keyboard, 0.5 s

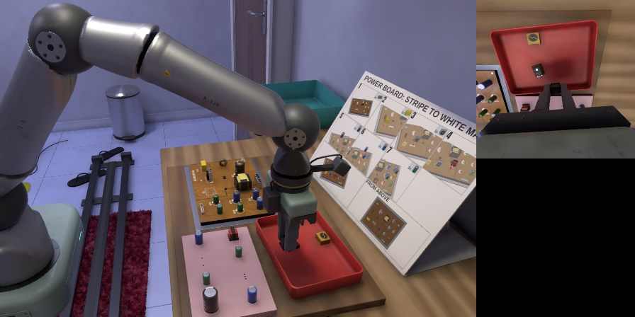R 83 477 542, -1 100 0, 29 0 -96, 20. Base. Camera 561, -1 49 87, 100 1 0

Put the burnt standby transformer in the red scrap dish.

> d3 f34 s5 x2
